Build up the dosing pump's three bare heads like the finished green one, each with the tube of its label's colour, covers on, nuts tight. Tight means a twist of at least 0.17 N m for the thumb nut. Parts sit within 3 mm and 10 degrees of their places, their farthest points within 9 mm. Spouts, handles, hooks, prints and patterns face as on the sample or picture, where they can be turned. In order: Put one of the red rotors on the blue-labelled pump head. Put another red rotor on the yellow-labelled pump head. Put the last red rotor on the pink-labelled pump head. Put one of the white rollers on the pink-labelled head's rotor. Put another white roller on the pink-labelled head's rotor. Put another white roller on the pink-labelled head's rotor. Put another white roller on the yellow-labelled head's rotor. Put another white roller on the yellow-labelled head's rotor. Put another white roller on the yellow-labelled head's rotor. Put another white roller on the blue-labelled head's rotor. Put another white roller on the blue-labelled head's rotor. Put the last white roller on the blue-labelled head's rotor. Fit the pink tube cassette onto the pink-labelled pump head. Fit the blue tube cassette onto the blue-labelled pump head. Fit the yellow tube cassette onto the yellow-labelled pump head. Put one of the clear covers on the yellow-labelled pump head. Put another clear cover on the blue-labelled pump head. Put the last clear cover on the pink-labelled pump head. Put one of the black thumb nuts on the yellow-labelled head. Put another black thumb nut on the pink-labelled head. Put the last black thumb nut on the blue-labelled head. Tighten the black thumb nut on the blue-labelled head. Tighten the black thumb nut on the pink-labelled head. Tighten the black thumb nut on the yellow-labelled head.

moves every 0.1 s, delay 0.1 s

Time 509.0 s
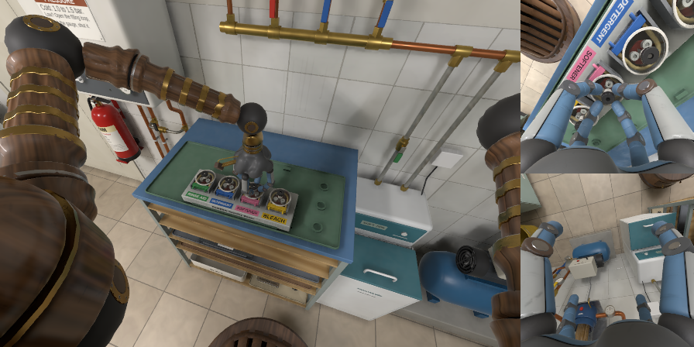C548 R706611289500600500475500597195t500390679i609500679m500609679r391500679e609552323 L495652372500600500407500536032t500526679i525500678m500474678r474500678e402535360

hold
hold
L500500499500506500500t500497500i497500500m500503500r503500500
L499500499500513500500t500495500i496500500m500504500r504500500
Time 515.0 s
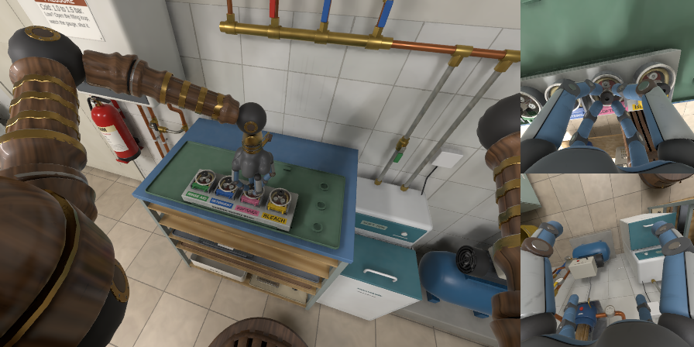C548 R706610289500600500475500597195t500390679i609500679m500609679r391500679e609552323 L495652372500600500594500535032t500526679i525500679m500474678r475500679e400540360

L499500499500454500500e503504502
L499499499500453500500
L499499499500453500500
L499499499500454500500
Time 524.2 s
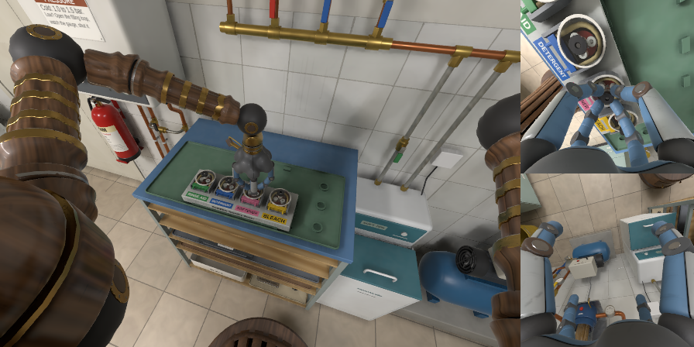C548 R706611289500600500475500597195t500390679i609500679m500609679r391500679e609552323 L495653372500600500505500600023t500521679i521500679m500478678r479500679e401539360

L499500498500548500500t500501500i501500500m500504501r505500500
L500499499500548500500m500505500r500499499
L499499499501546500500t500497498i493500497m500505497r507499496
L499500499501538500500t500490495i483501491m500514491r516499491
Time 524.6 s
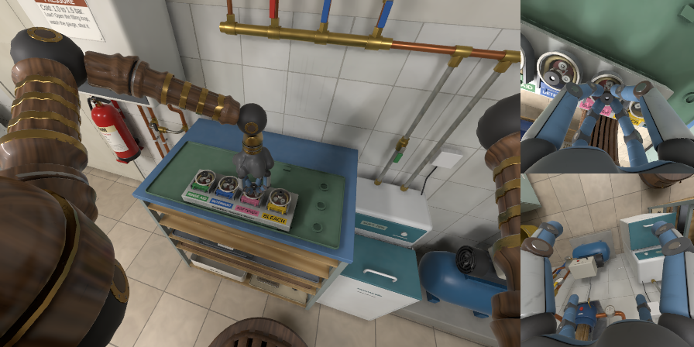C548 R706611289500600500475500597195t500390679i609500679m500609679r391500679e609552323 L496653372500600500570500571022t500522679i522499679m500481680r481501679e400540360

L499500500500530500500t500484491i474501485m500523485r525499485
L500499500500527500500t500484491i473500484m500524485r526499484
L500498499500526500500
L500498499500526500500i475500485
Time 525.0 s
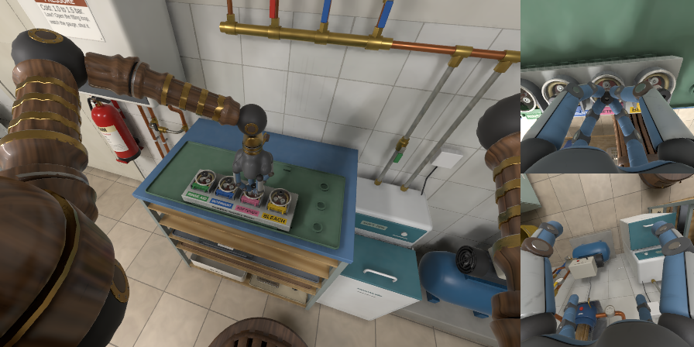C548 R706611289500600500475500597195t500390679i609500679m500609679r391500679e609552323 L495653372500600500595500532018t500519677i519499678m500482678r483500678e400541360

L500498499500526500500t500486492
L500498499500526499500
L500498499500526499500
L500498499500526500500
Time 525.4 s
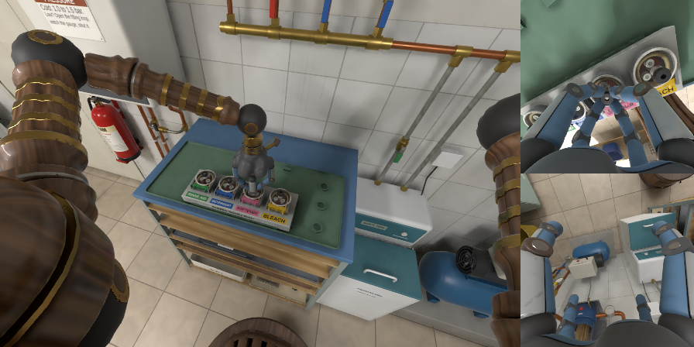C548 R706611289500600500475500597195t500390679i609500679m500609679r391500679e609552323 L495653372500600500600500493018t500519677i519499678m500482678r483500678e400541360

L500498499500526500500
L500498499500526500500
L500498499500526500500
L500498499500526500500
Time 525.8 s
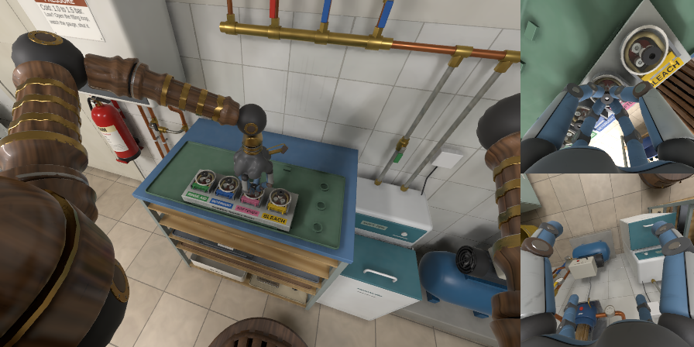C548 R706611288500600500475500597195t500390679i609500679m500609679r391500679e609552323 L495653372500600500589500455018t500519677i519499678m499482678r483501678e400542360

L500498499500527500500
L500498499500527500500
L500498499500525500500t500489493i478502487m502520488r523498486
L500499499500498500500t500491495i482504490m504516491r519496489
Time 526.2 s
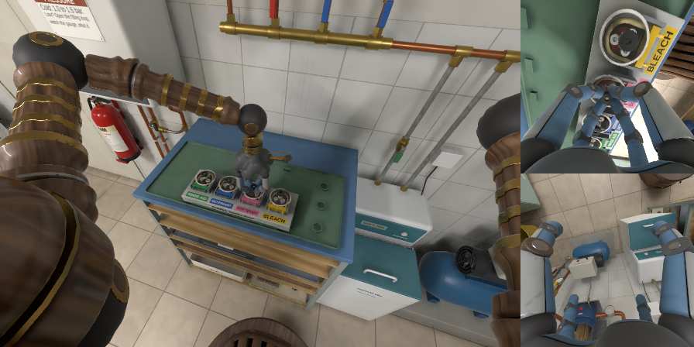C548 R706611288500600500475500597195t500390679i609500679m500609679r391500679e609552323 L495653372499600500565500424018t500520677i519497678m497482678r482503678e400542360

Li482505490r519495489
Lr519495489
hold
hold
L500499499500508500500i480504489m503517490r521496488
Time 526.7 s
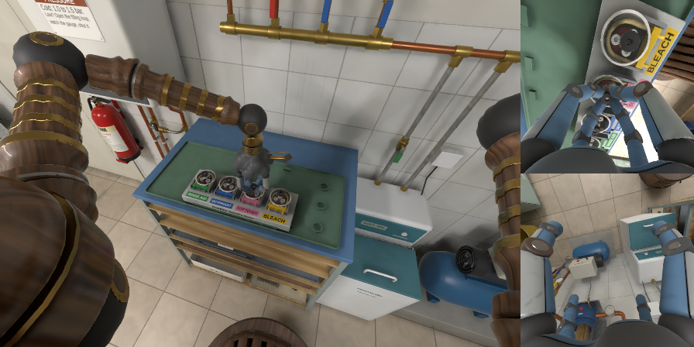C548 R706611289500600500475500597195t500390679i609500679m500609679r391500679e609552323 L495653372499600500569500428018t500520677i519498678m499482678r482501678e400542360

L499498499500516499500t500488494i478504487m503519489r523496486
L499498499500518499500t500487493i475504485m504522487r526495484
L500498499500518500500t500486492i474504484m504523486r527495483
L500498499500519500500i474505484
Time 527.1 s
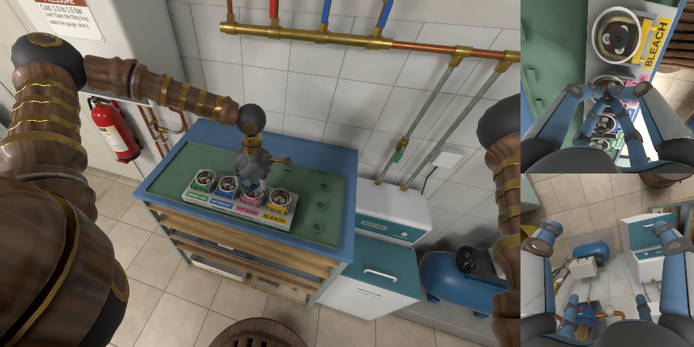C548 R706611289500600500475500597195t500390679i609500679m500609679r391500679e609552323 L495653372500600500555500417018t500520678i519498678m498482678r482502678e399542360

L500497499500518500500i474506484m505523486r527494483
L500497499501511500500
Li474508484m507522486r527492483
L500497498500501500500
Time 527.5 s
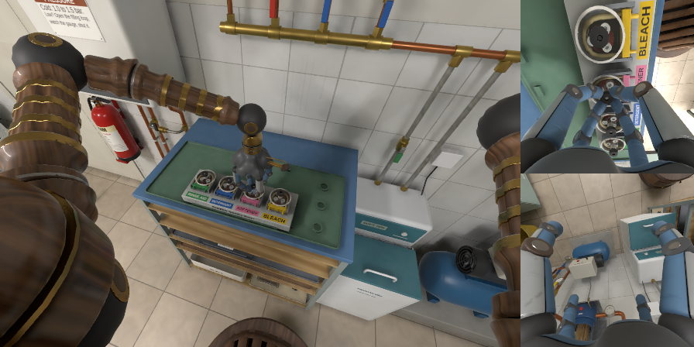C548 R706611288500600500475500597195t500390679i609500679m500609679r391500679e609552323 L495653372500600500535500406018t500520677i519496678m497482678r483503678e399542360

Lt499486492i474509484m508522487r527490483
hold
L500497499500502499500t499486492i473511483m509522486r527490482
L500498499500508500500
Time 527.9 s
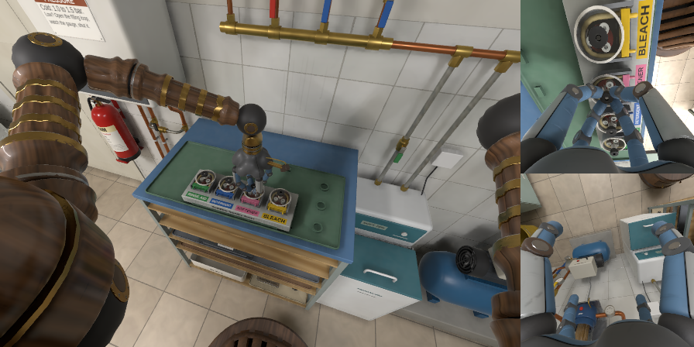C548 R706611288500600500475500597195t500390679i609500679m500609679r391500679e609552323 L495653372500600500535500406018t500519677i520496679m497482678r483503678e399542360

L500498499500515500500
L501497499500519500500t499486492i473512483r527489482
L501497498500519500500
L500498498500519500500t499486492i473513483m510521487r527488482
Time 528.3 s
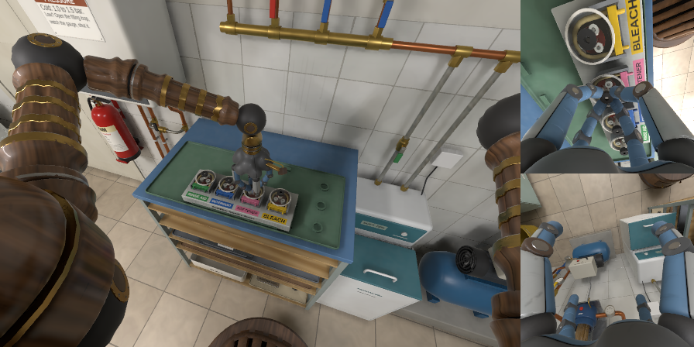C548 R706611288500600500475500597195t500390679i609500679m500609679r391500679e609552323 L495653373500600500517500401017t500519677i520496679m497482678r483503678e399543360

L500498498500518500500
L500497497500512500500t499486492i473515482m512521487r525493483
hold
Lt499486492r524497484
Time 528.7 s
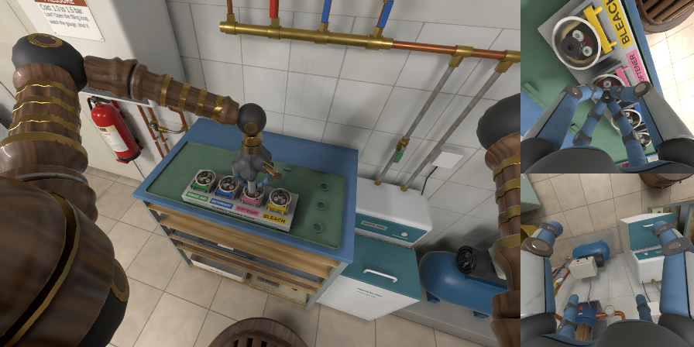C548 R706611288500600500475500597195t500390679i609500679m500609679r391500679e609552323 L495653373500600500494500400017t500520677i520495679m497483678r484496678e399543360

hold
L500498497500502500500t499486492m513520487r524498484
L500498497500509500500t499485491
L500498497500516500500
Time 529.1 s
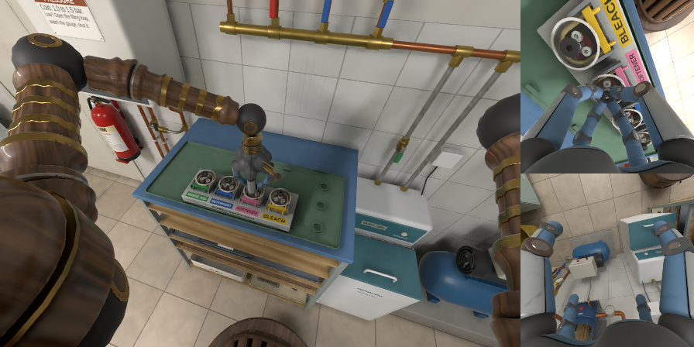C548 R706611288500600500475500597195t500390679i609500679m500609679r391500679e609552323 L495653373500600500492500400017t500520678i520496679m497483678r484497678e399543359

L500498497500519500500
L500498497500520500500t499485491i473516482m505518489
L500498497500520500500
L499498497500518500500t499485492m505519489r526496483
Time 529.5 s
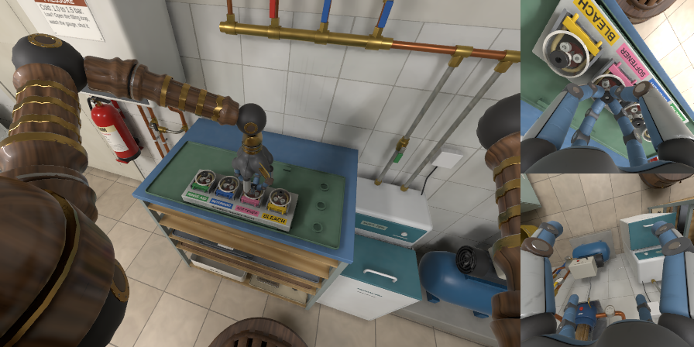C548 R706611288500600500475500597195t500390679i609500679m500609679r391500679e609552323 L495653373500600500466500406017t500520677i519501678m502483678r483499678e399543360

L499498497500512500500t499485491i473508482r527496482
hold
hold
L499498497499509500500t499486492
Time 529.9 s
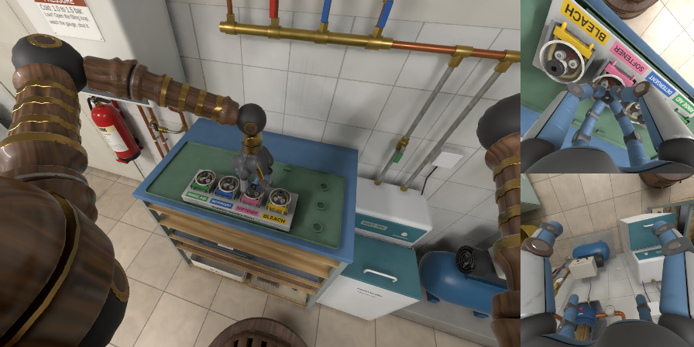C548 R706611288500600500475500597195t500390679i609500679m500609679r391500679e609552323 L495653373500600501454501411018t500520677i519501678m501483678r482500678e399543360

L499498497499517500500
L499499497500520500500
L499499497500519500500
L498498498500512500500
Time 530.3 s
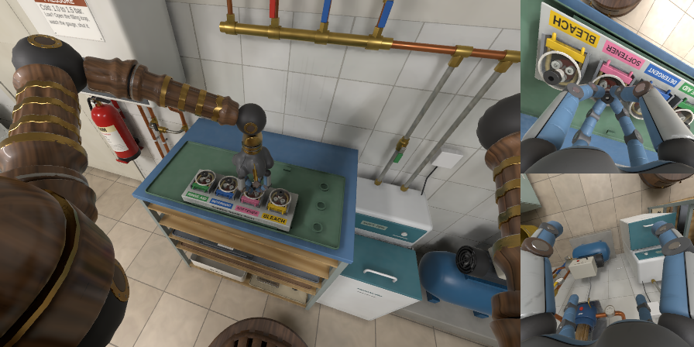C548 R706611288500600500475500597195t500390679i609500679m500609679r391500679e609552323 L495653373500600501436501423018t500520678i519499678m498482678r482502679e399543360

hold
Lt499485492m511520488
Lt499485491r528492481
Lt499489494i479504488m504515492r522496487
L499499497t500496498i493503496m503505497r508498496
Lt500501500i500501500m500499500r499500500
Lt500502500i501501500m501499500
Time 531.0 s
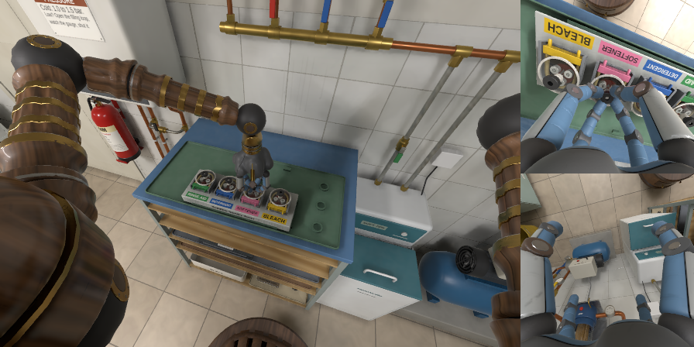C548 R706611288500600500475500597195t500390679i609500679m500609679r391500679e609552323 L495652373501600501431501428020t500520678i520497678m497481678r481503679e398543360

L499499498t500502500i502501500m501499500r499499500
Lt500502500i502502500m502498500r498499500
Lt500502500i503502499m502498499r498499499
Lt500501500m502498499r498500499
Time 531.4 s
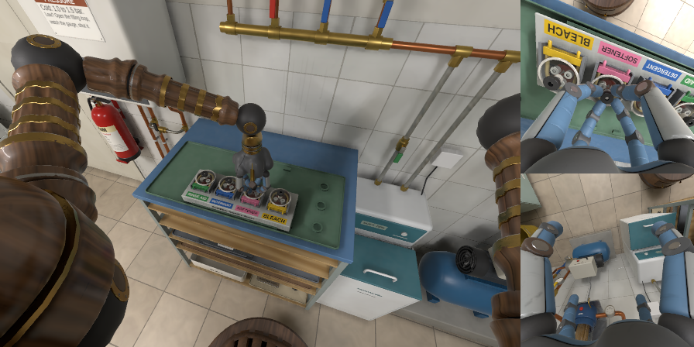C548 R706611289500600500475500597195t500390679i609500679m500609679r391500679e609552323 L495652372500600500431501428025t500523678i522498679m497479679r479502679e398543360

hold
Lt500499500
L499498499500499500500
L499494499500493500500
L499489499500484500500i501500501m500499500r499500500
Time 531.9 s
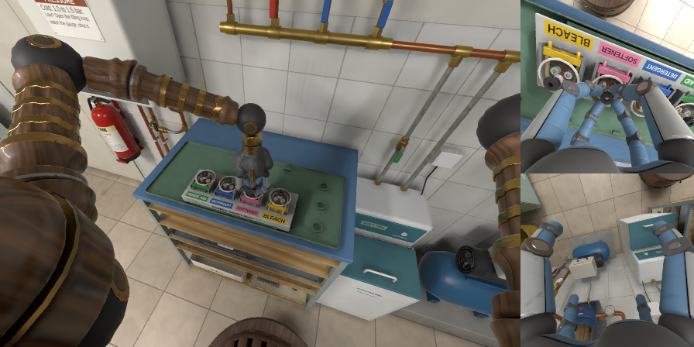C548 R706611289500600500475500597195t500390679i609500679m500609679r391500679e609552323 L495652372500600500431500428027t500523678i524499678m499477678r477502678e398543360

L499487499500470500500t500501500m500498500r498499500
L500487499500458500500t500502501i501501501m501498501
L502488499500454500500r498498501
L504490498500453500500m501499501
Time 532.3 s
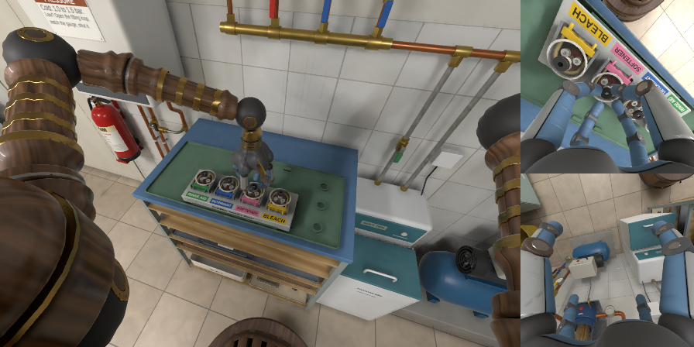C548 R706611289500600500475500597195t500390679i609500679m500609679r391500679e609552323 L495647372500600500467500406029t500524678i525499679m499476678r476502678e398539359

L506492497500453500500t500501500
L508494497500454500500
L509496497500455500500
L510497496500456499500
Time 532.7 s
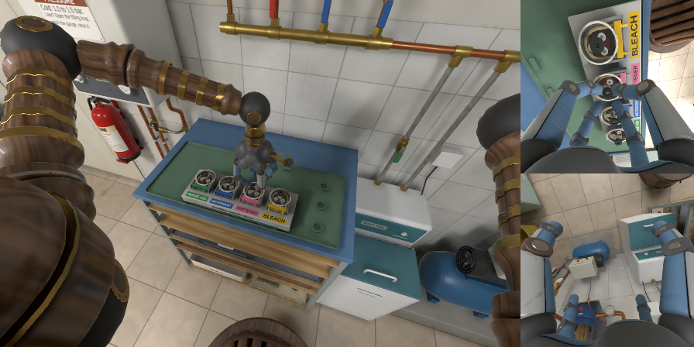C548 R706611289500600500475500597195t500390679i609500679m500609679r391500679e609552323 L498644372500600500536500407031t500525679i525499679m500475679r474500679e401536359

L510498495500456499500
L509499495500455500500
L509499496500455500500
L510499496500455500500
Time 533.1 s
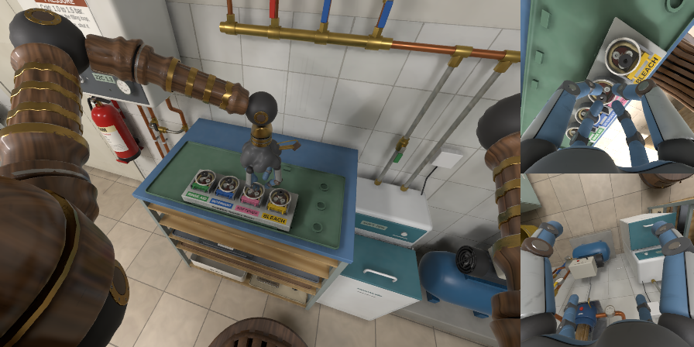C548 R706611289500600500475500597195t500390679i609500679m500609679r391500679e609552323 L502643370500600500587500450031t500525679i525499679m500475679r474500679e406533361

L510499496500455500500e515493504
L510499496500455500500
L510499496500455499500
L509500496501455499500
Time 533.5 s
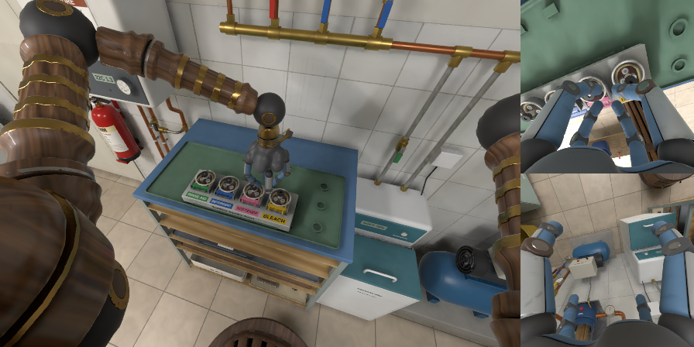C548 R706611289500600500475500597195t500390679i609500679m500609679r391500679e609552323 L507643369500600500599501516031t500525679i525499679m500475679r474500679e412530362

L509500496501455500500
L510499495500455500500
L510499496500455500500
L509499496500455500500
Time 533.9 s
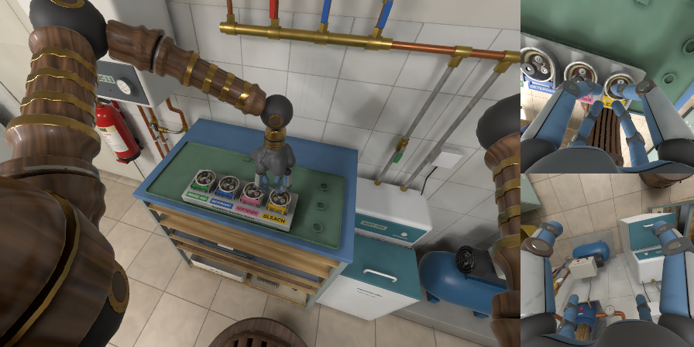C548 R706611289500600500475500597195t500390679i609500679m500609679r391500679e609552323 L512644367500600500567500575031t500525679i525499679m500475679r474500679e418527363

L509500496500455500500
L510500496500454499500
L509500496500455499500e512500502
L508501496500459500500e502520508
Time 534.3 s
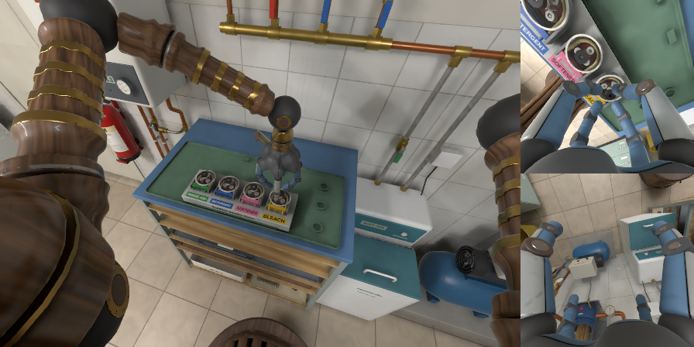C548 R706611289500600500475500597195t500390679i609500679m500609679r391500679e609552323 L516644366500600500504500600031t500525679i525499679m500475679r474500679e424524363

L506502497500468500500e495534511
L502501499500483500500e496523507
L499500499
hold
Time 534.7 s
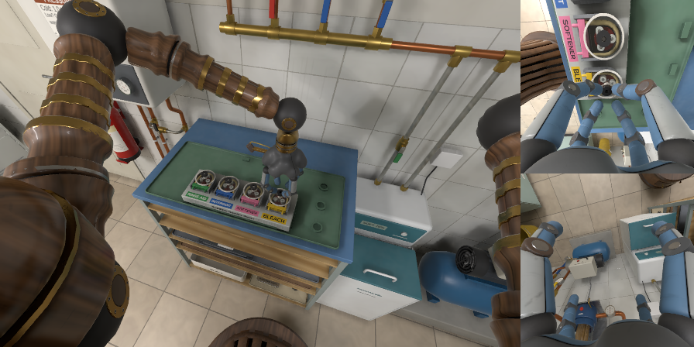C548 R706611289500600500475500597195t500390679i609500679m500609679r391500679e609552323 L519644365500600500458500591031t500525679i525499679m500475679r474500679e423531365

hold
hold
hold
hold
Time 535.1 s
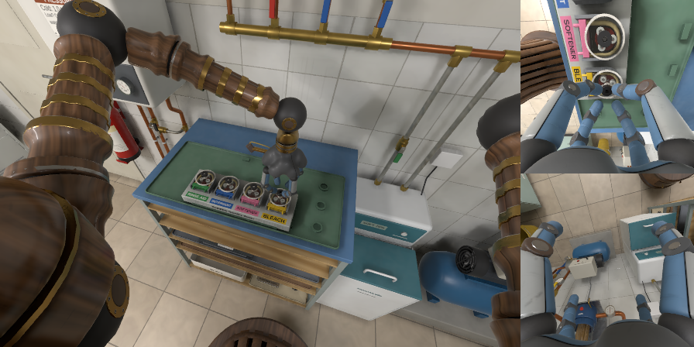C548 R706611289500600500475500597195t500390679i609500679m500609679r391500679e609552323 L519644365500600500458500591031t500525679i525499679m500475679r474500679e423531365

hold
hold
L498500500
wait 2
L499499499
L499499499500499500500
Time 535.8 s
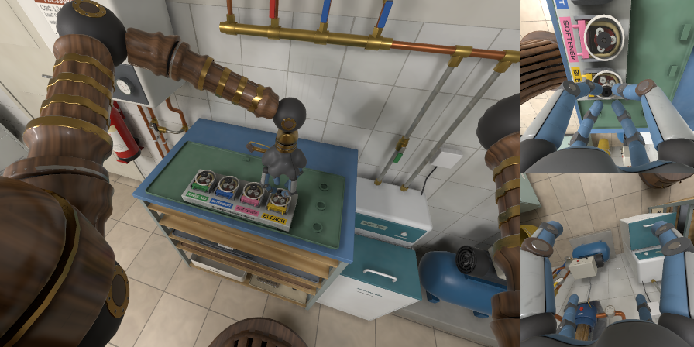C548 R706611289500600500475500597195t500390679i609500679m500609679r391500679e609552323 L519644365500600500459500591031t500525679i525499679m500475679r474500679e423531365

L499503499500487500500
L499508499500472500500
L499511499500463500500
L499511499500461500500
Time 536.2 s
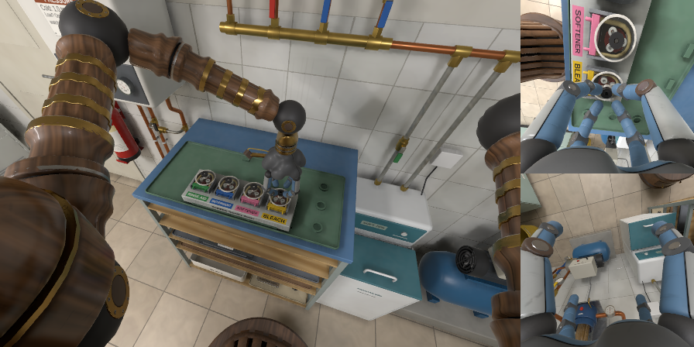C548 R706611289500600500475500597195t500390679i609500679m500609679r391500679e609552323 L519647365500600500435500576031t500525679i525499679m500475679r474500679e424531366

L498510499501471499500
L498507499501484499500
L499504498500493500500
L499501499
